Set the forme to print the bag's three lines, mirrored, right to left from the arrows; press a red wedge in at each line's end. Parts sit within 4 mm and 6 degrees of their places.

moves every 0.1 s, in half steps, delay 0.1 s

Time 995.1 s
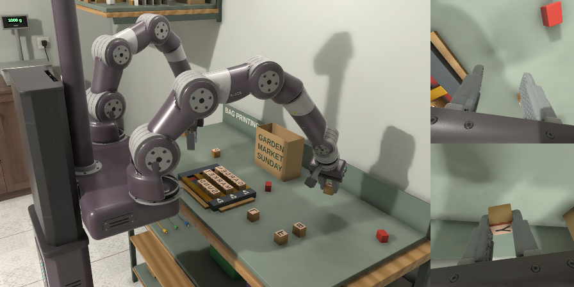C524 R592655519528586542415501553029e529557478 L480658607502600506501494600052e452545574

R483558500501492499500 L472498632507424490500
R494550497501496499500 L471500631504426490500
R499536499 L470500632504430490500
R499522499500500500500 L471502631504436490500
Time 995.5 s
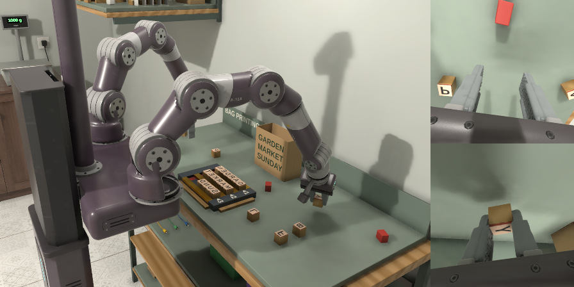C524 R587667519524586544412501547029e530565478 L475658636505599510447494585052e447552588

R497510497 L472502629504440490500
L471504625503448491500
R499498499 L475508609503458491500
L482516588503470494500
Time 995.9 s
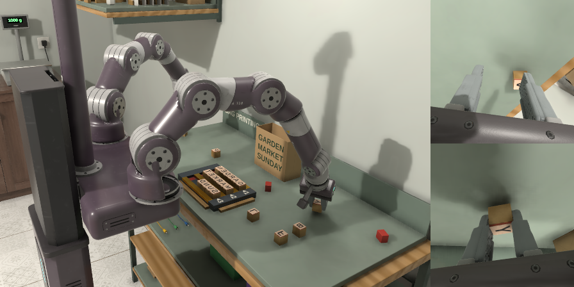C524 R587670519524586544412501547029e531567479 L469658663506599514416498554052e443564601

L491526552503484497500
L499532521
L501522504
L500506500
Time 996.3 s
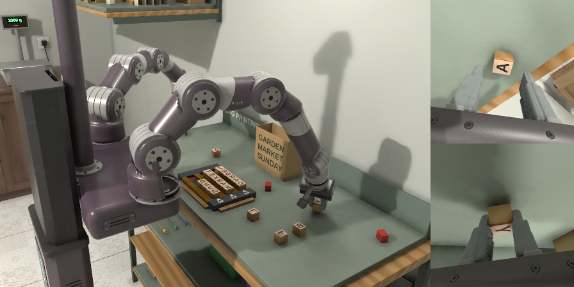C524 R587670520524586544412501547029e531567479 L466664676507599515409500541052e442577608

hold
hold
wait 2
R501498496 L500496494
hold
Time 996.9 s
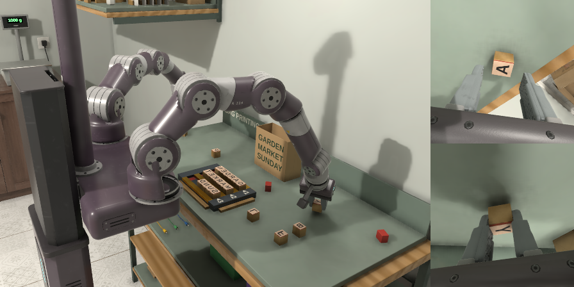C524 R587670520524586544412501547029e531567479 L466665677507599515409500542052e442578609

hold
hold
hold
R499506499497500503500 L500510500500498500492
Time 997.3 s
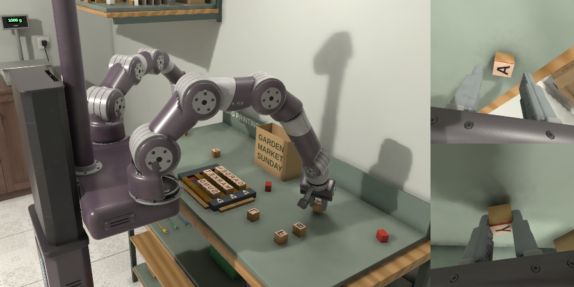C524 R587670519524586544412501547029e531567479 L466665676507599516409500542052e442577608

R499514499497500506500 L500522503
R499514499 L501530504
R500508497 L501532504
R499504496 L500522500501500499500
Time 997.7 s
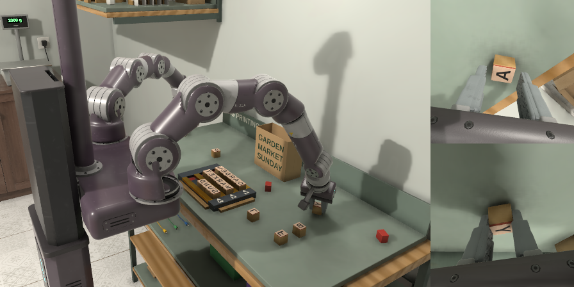C524 R587673519522588543412499547029e532569479 L467670677507599515409500541044e443582609

R497502497500500500510 L500510500501500499460
R497500497500500500507 L499502499501500499460
L500500497500500500490
L500500497500500500490
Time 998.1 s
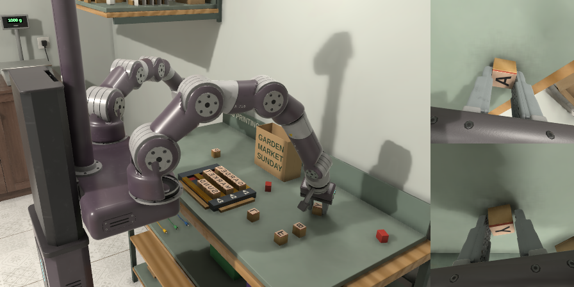C524 R587673519522588543412499547036e532569479 L467672678508598516409500541029e443584610

L500498497500500500490
R499492496 L497484494
R497484492 L497462492
R491474486 L496434485500496500500
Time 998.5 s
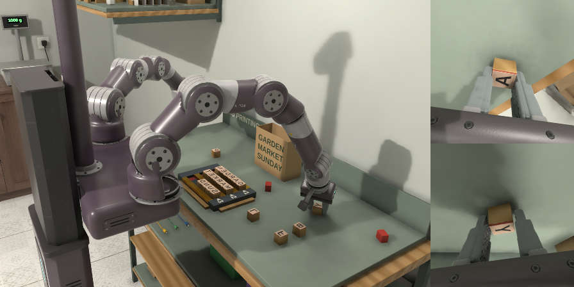C524 R587672519522588543412499547036e532569479 L467670677507598516409500541029e443583610

R490468482496500501500 L497420469500490500500
R488470480486500509500 L506432431499484501500
R490476482473498516500 L518456392496478501500
R494480489464498520500 L523474372496474501500
